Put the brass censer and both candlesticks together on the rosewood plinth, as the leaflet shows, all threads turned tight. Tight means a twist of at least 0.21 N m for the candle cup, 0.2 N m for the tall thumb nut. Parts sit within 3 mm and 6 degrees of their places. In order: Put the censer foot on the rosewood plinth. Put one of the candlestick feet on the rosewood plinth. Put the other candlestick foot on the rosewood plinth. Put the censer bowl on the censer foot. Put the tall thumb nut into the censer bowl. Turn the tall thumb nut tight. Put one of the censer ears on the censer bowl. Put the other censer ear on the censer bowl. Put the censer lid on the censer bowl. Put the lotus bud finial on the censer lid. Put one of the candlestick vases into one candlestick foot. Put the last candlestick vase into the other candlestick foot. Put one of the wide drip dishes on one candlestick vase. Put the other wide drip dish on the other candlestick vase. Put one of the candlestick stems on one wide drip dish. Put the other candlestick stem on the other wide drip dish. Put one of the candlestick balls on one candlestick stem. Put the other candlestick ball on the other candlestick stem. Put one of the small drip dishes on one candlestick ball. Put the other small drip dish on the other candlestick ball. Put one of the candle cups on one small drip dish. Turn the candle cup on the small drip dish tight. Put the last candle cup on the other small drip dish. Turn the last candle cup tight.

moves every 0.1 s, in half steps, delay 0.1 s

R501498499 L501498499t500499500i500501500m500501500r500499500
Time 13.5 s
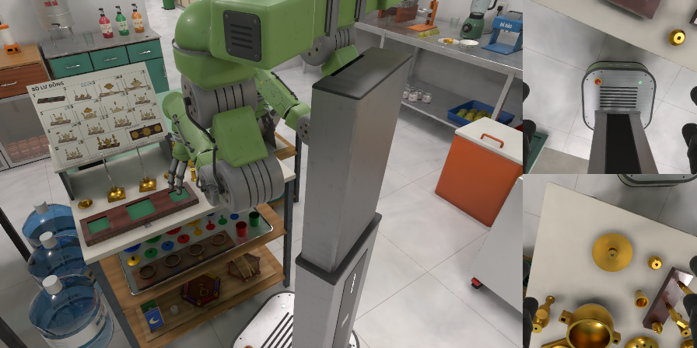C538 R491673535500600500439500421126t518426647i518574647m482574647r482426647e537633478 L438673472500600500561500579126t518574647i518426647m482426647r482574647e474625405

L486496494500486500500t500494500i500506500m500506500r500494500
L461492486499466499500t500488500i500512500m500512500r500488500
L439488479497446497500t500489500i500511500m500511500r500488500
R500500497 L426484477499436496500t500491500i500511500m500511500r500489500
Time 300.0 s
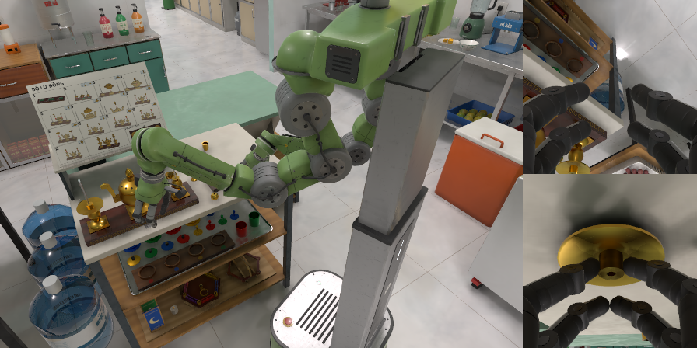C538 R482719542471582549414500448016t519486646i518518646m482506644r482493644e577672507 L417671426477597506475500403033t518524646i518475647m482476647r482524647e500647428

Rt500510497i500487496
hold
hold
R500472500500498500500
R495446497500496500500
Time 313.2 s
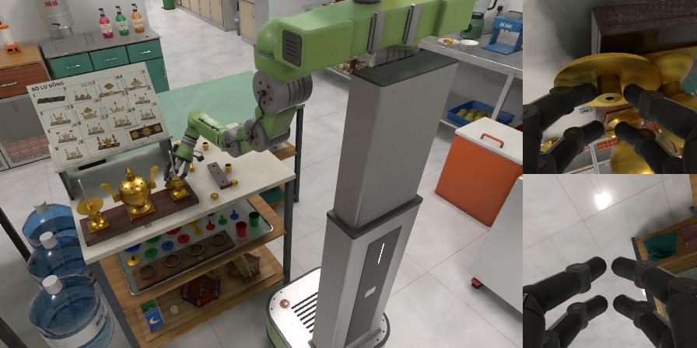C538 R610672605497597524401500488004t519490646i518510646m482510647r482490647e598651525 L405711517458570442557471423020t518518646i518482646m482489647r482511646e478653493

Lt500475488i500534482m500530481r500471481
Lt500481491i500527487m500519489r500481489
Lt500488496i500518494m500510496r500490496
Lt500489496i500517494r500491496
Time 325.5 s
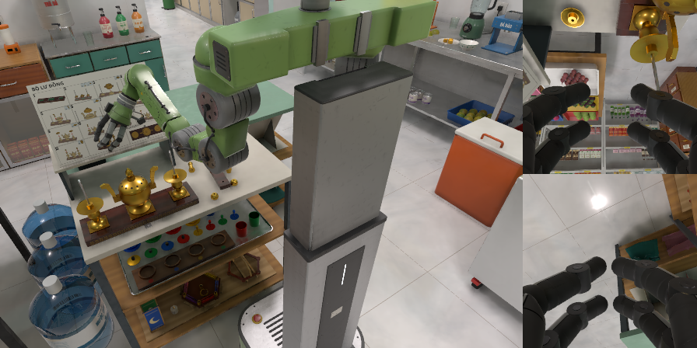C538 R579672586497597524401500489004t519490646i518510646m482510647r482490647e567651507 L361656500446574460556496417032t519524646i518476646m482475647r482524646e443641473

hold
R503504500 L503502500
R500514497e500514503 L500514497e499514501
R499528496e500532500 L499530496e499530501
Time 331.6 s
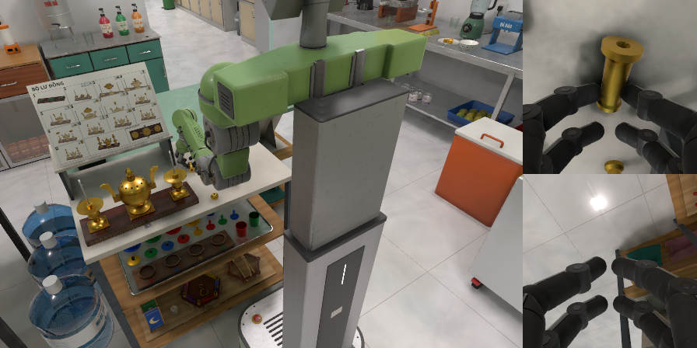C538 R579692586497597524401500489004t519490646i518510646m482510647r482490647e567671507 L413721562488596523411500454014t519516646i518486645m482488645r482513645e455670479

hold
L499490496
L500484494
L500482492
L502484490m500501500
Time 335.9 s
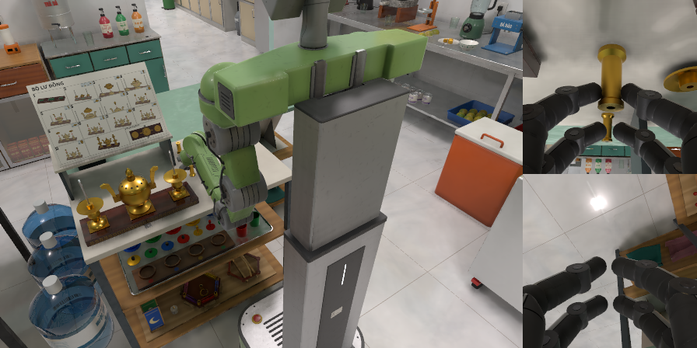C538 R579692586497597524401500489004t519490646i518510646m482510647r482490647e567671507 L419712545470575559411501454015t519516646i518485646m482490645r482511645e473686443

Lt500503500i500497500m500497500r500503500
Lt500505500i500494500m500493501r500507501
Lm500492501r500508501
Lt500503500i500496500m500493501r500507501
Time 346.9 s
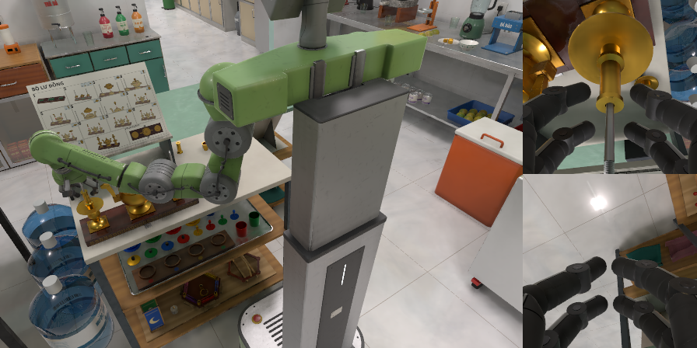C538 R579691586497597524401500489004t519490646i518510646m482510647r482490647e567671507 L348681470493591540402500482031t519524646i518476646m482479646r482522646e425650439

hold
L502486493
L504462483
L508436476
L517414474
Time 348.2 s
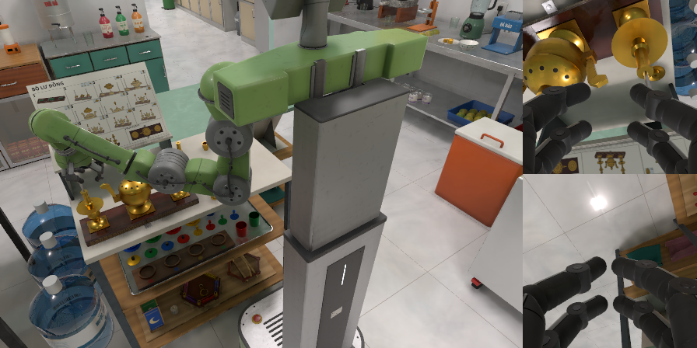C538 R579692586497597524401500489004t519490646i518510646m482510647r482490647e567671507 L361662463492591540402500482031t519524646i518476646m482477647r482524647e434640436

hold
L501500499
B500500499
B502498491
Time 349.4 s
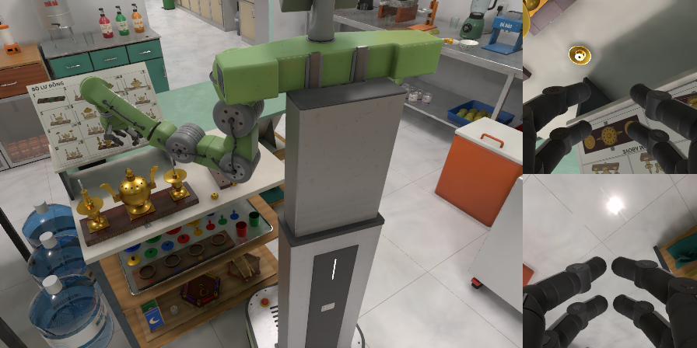C538 R621692578504597524401500516004t519490646i518510646m482510647r482490647e586671505 L378662519504591540400500510031t519524646i518476646m482477647r482524647e439640470

B505494471
hold
hold
hold
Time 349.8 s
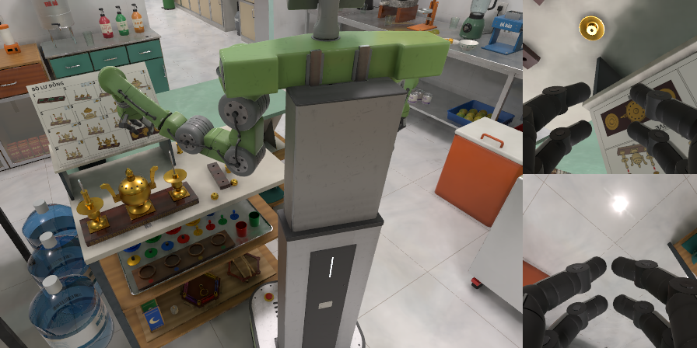C538 R632692573505597524403500523004t519490646i518510646m482510647r482490647e593671503 L385662532507591540401500517031t519524646i518476646m482477647r482524647e443640481

hold
hold
hold
hold
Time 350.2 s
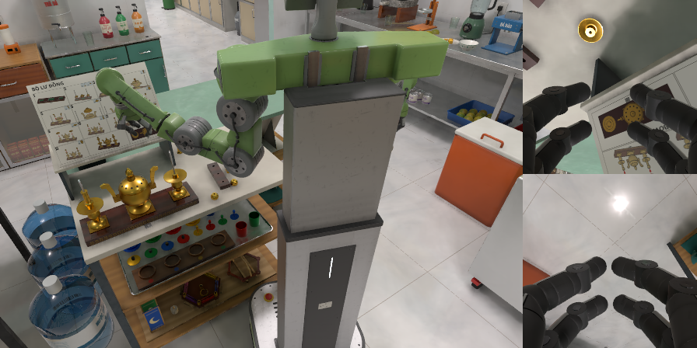C538 R631691573506597524403500523004t519490646i518510646m482510647r482490647e592671503 L384662532507591540401500517031t519524646i518476646m482477647r482524647e443640481

hold
hold
L520514504t500501500i500499500m500499500r500501500
L543532512
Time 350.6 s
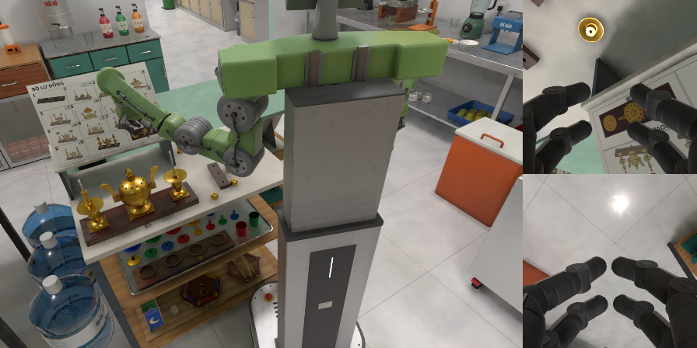C538 R631692573505597524403500523004t519490646i518510646m482510647r482490647e592671503 L384662532507591540401500517031t519524646i518476646m482477647r482524647e443640481

L568548522
L581556527
L587562532500496500500
L586562536501490499500
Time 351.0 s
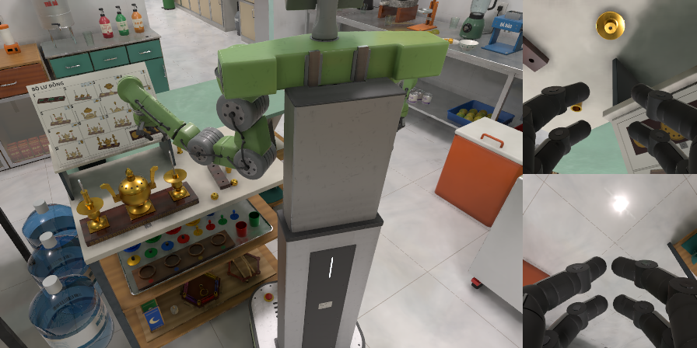C538 R631692573506597524403500523004t519490646i518510646m482510647r482490647e592671503 L398673537506591540401500516033t519524647i518475647m482476647r482525647e452650481

L585562542503476497500
L581558549504460499500
L568548555506448500500
L549534558506442500500
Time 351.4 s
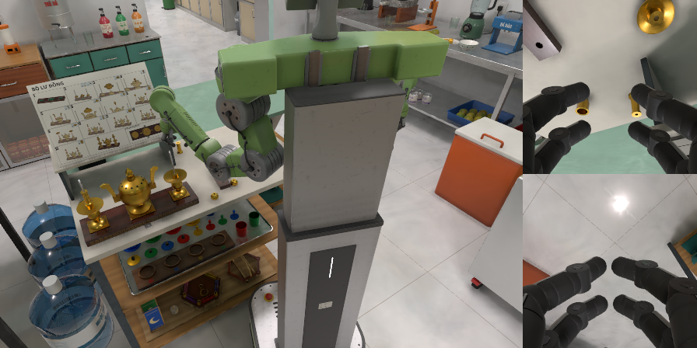C538 R631692573506597524403500523004t519490646i518510646m482510647r482490647e592671503 L414685547498591542400500495033t519525647i518475647m482476647r482525647e466665479

L529520554508438500500
L514512549508432500500
L503506546507430502500
L497504545507430502500
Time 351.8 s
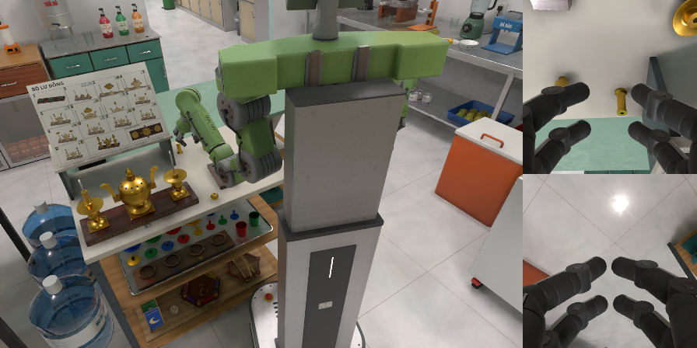C538 R631692573505597524403500523004t519490646i518510646m482510647r482490647e592671503 L419690559478589540412500452033t519525647i518475647m482476647r482525647e472673480

L495502545507428505500
L490502546505428506500
L486504550505430506500
L481506557505430506500
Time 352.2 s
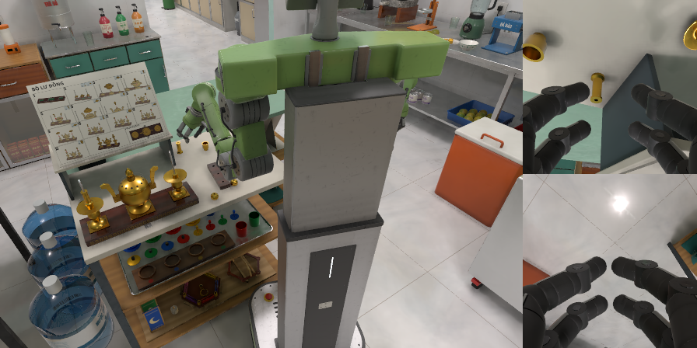C538 R631692573505597524403500523004t519490646i518510646m482510647r482490647e592671503 L416690568457586526447499415033t519525647i518475647m482476647r482525647e472673488

L479508561502430506500
L476510564502430506500
L472514562502430506500
L468518558502434506500
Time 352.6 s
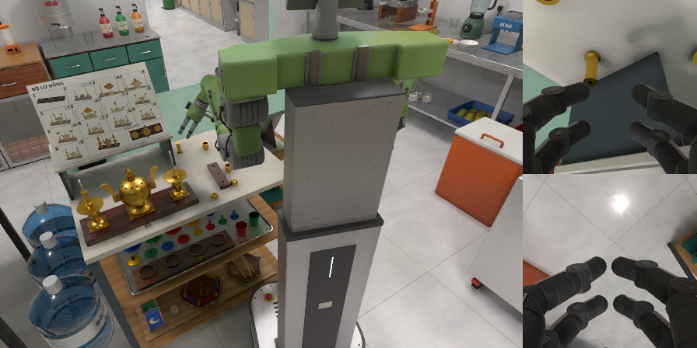C538 R631692573505597524403500523004t519490646i518510646m482510647r482490647e592671503 L411693580446584503494499400033t519525647i518475647m482476647r482525647e469667507

L465524545502448506500
L463534533501466504500
L465538512501482501500
L472534498
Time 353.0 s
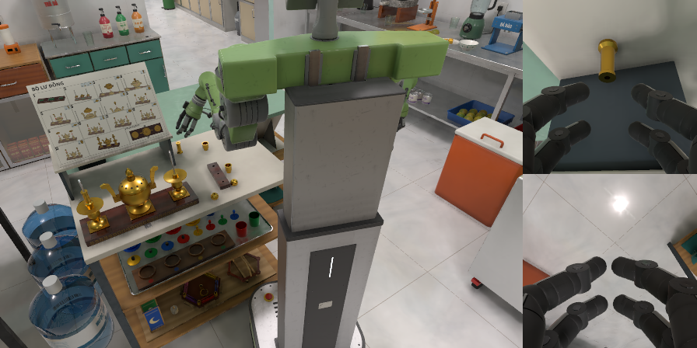C538 R631692573505597524403500523004t519490646i518510646m482510647r482490647e592671503 L404698589445582484528499404033t519525647i518475647m482476647r482525647e464656525

L485522492
L495508494
hold
hold
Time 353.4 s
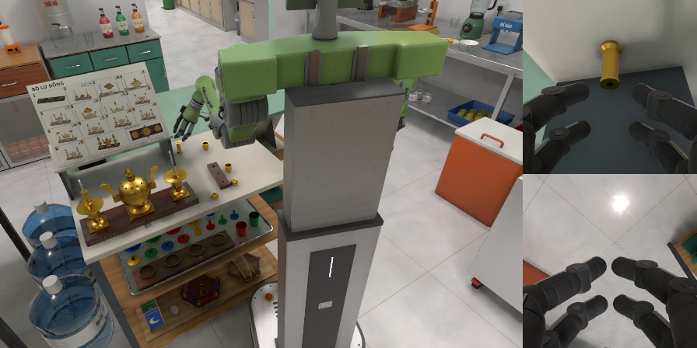C538 R631692573505597524403500523004t519490646i518510646m482510647r482490647e592671503 L401702588445582484529500404033t519525647i518475647m482476647r482525647e462656526

L492512497500502500500
L483522493
L479530492
L481526493
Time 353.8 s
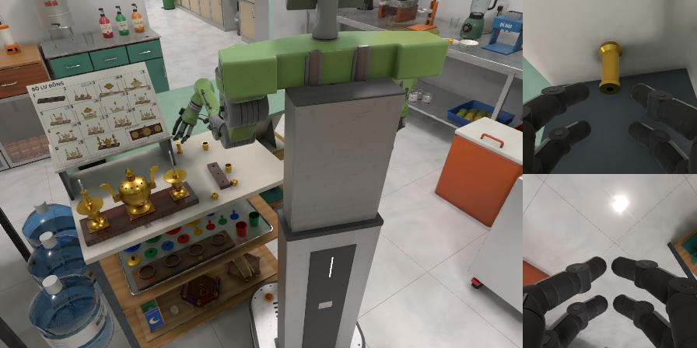C538 R631692573505597524403500523004t519490646i518510646m482510647r482490647e592671503 L399705588445582484528500404033t519525647i518475647m482476647r482525647e461657526

L489516494
hold
L500498497
hold
L499500499
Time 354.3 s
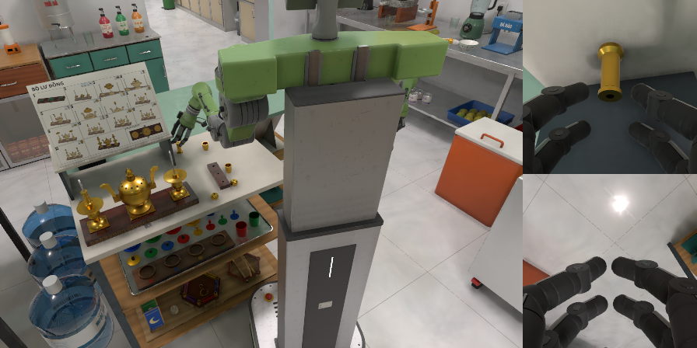C538 R631692573505597524403500523004t519490646i518510646m482510647r482490647e592671503 L397708587445582484528500404033t519525647i518475647m482476647r482525647e460658525

L495508497
L490514495
L489514494
L493510495
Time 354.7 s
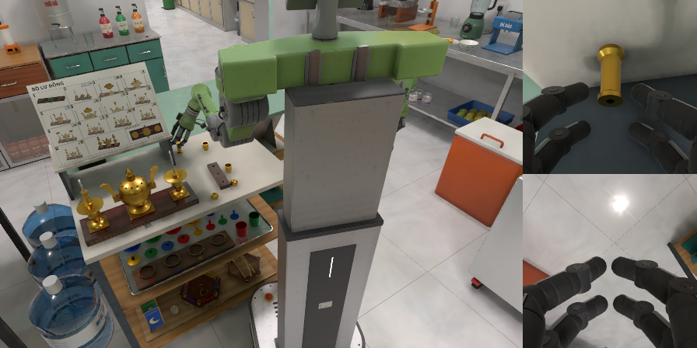C538 R631692573505597524403500523004t519490646i518510646m482510647r482490647e592671503 L395710587445582484528500404033t519525647i518475647m482476647r482525647e459658525

hold
L500500497500500500500
hold
Lt500495500i500505500m500506500r500494500
hold
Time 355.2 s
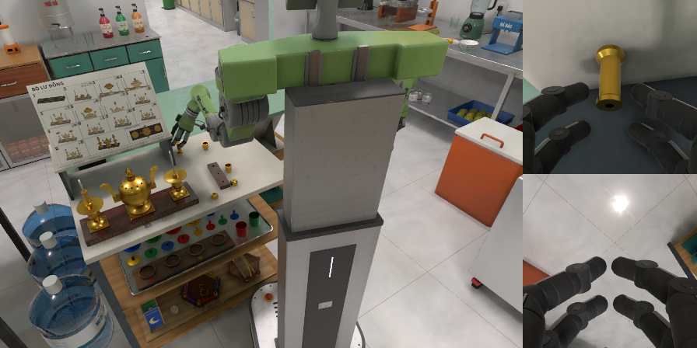C538 R631692573505597524403500523004t519490646i518510646m482510647r482490647e592671503 L395712587445582484528500404033t519524647i518475647m482476647r482525647e459658525

Lt500495500i500505500r500494500
Lt500495500i500505500m500506500r500494500
Lt500495500i500505500m500506500r500494500
Lt500495500i500505500m500506500r500494500
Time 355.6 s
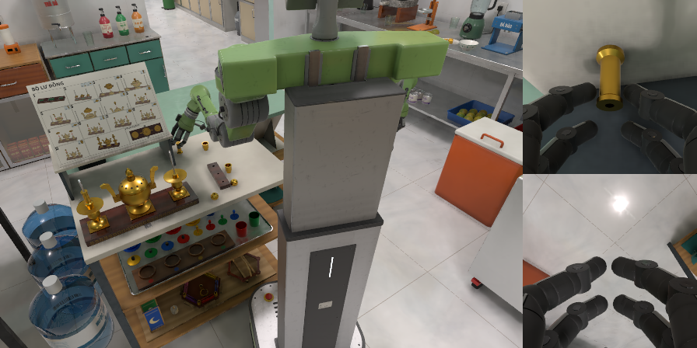C538 R631692573505597524403500523004t519490646i518510646m482510647r482490647e592671503 L395712587445582484528500404020t519517647i518482647m482483647r482517647e459658525

Lt500495500i500505500m500506500r500494500
Lt499500500i500505500m500506500r500494500
Lt500501500i500500499m500506500r500494500
Li500500499m500506499r500494499
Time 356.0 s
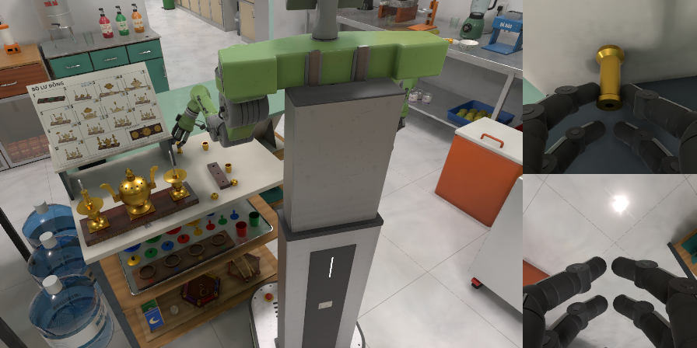C538 R631692573505597524403500523004t519490646i518510646m482510647r482490647e592671503 L395712587445582484528500404014t518515647i518485647m482490647r482510647e459658525

Lt500496498i500505498m500503498r500496498
Lt500492497i500512497m500508496r500492496
Lt500488496i500517494m500513493r500486493
Lt500488495i500518492m500515492r500485492
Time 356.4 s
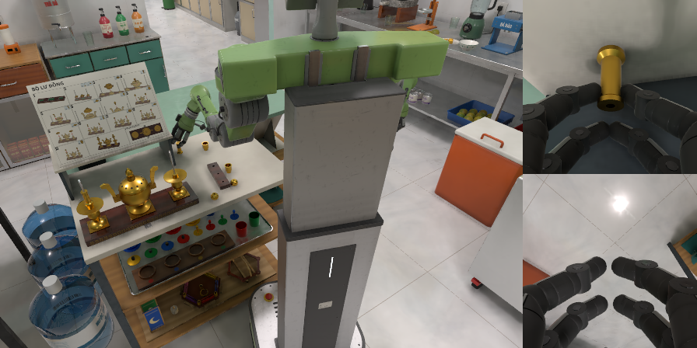C538 R631692573505597524403500523004t519490646i518510646m482510647r482490647e592671503 L395712587445582484528500404012t518514646i518487647m482494646r482506646e459658525

Lt500488495i500517493m500514493r500486493
hold
hold
L501474499
L507454505
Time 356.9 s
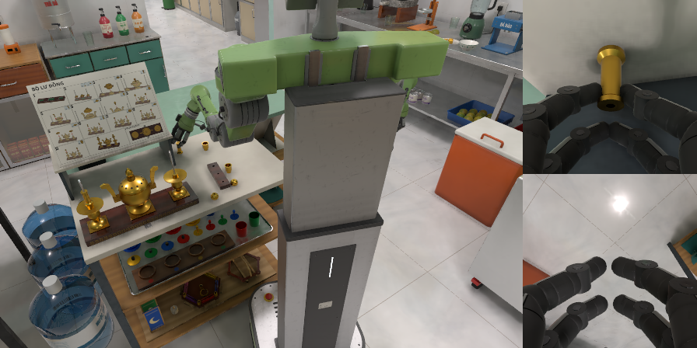C538 R631692573505597524403500523004t519490646i518510646m482510647r482490647e592671503 L395712587445582484528500404011t518514646i518487646m482494645r482505645e459658525

L531454520
L556470536
L563482540
L557486537
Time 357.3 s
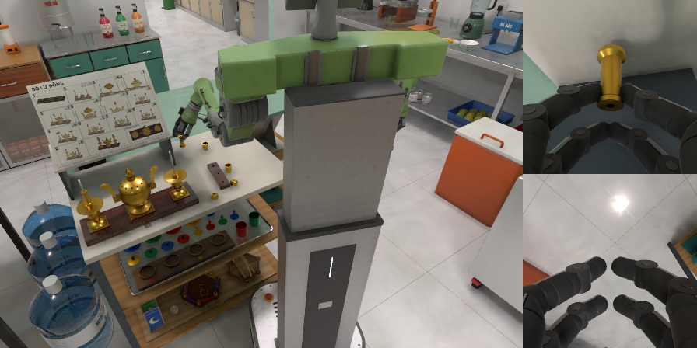C538 R631691573506597524403500523004t519490646i518510646m482510647r482490647e592671503 L400704591445582484528500404011t518514646i518487647m482494645r482505645e461655528

L545490527
L534492520
L518494511
hold
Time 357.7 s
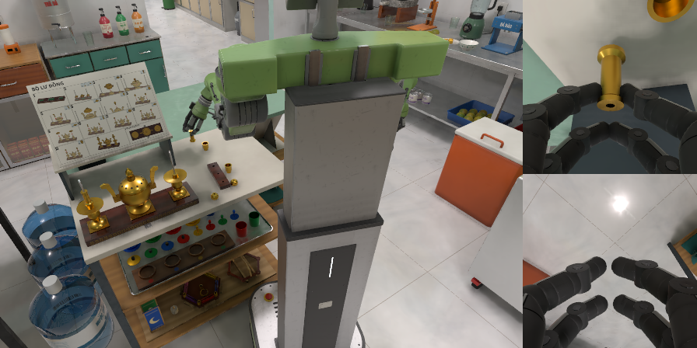C538 R631692573505597524403500523004t519490646i518510646m482510647r482490647e592671503 L410702598445582484528500404011t518514646i518487647m482494645r482505645e465650533

hold
hold
R499494499 L500494497e498488504
R500482497e500482503 L500480497e500472503
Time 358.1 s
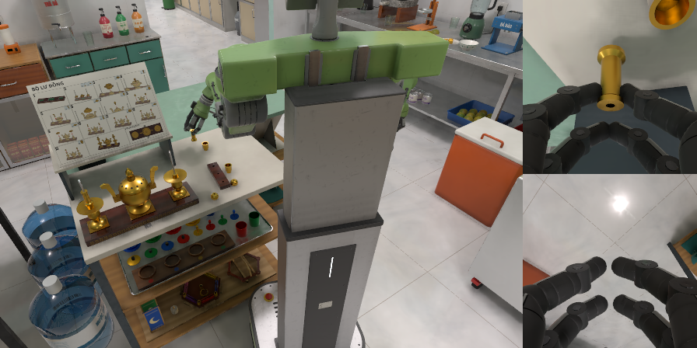C538 R631692573505597524403500523004t519490646i518510646m482510647r482490647e592671503 L411702599445582484528500404011t518514646i518487647m482494645r482505645e465649534

R500464497e501466501 L500462497e500458503
R500450497e501452501 L502450496e500448503
R500444497e501446504 L500444494e500444503
R500444497e501448504 L499442496e500446503
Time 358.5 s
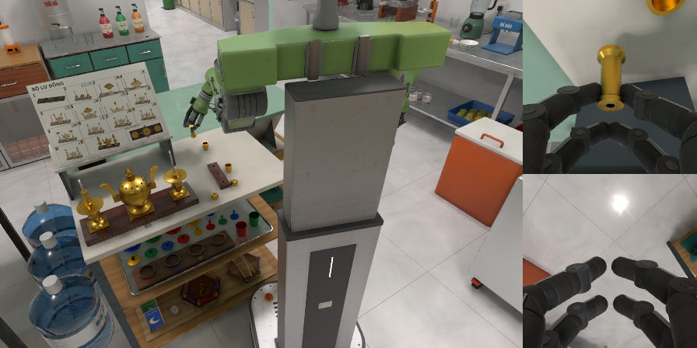C538 R631685573505597524403500523004t519490646i518510646m482510647r482490647e592665503 L411696599445582484528500404011t518514646i518487647m482494645r482505645e465642534

R500450497e500452503 L499450496e498450504
R499464499e500462500 L500464497e498456504
R499482499 L500482497i500518492
hold
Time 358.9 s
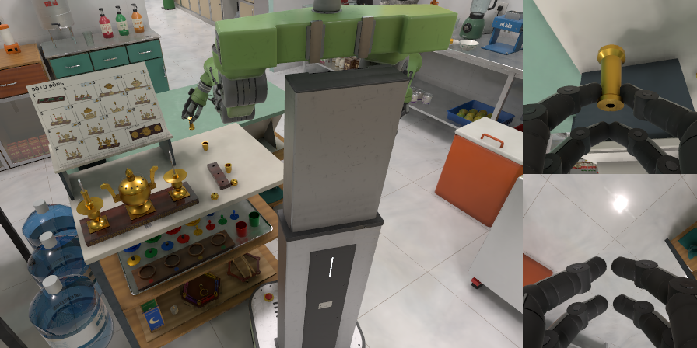C538 R631675573505597524403500523004t519490646i518510646m482510647r482490647e592654503 L411686599445582484528500404011t518514646i518487647m482494645r482505645e465631534

hold
hold
hold
hold
B494495500
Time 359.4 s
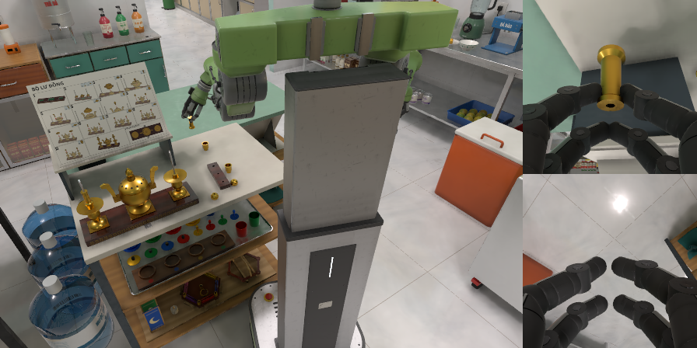C538 R631675573505597524403500523004t519490646i518510646m482510647r482490647e592654503 L411686599445582484528500404011t518514646i518487647m482494645r482505645e465632534

B484485500
B472473500
B463465500
B458461499
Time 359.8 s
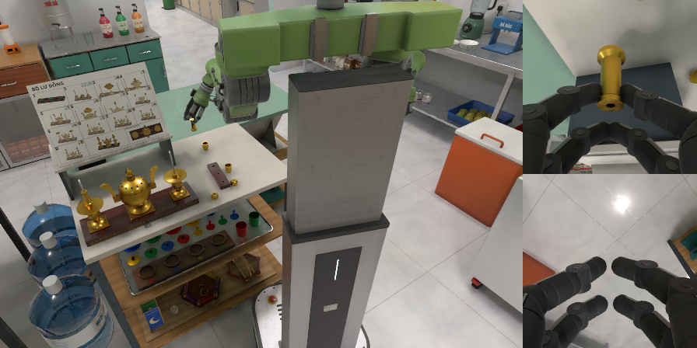C538 R635675570506597523403501523004t519490646i518510646m482510647r482490647e599654498 L415687595446582483528499404011t518514646i518487647m482494645r482505645e472632529

B459461499
B465467499
B475476500
B487488500
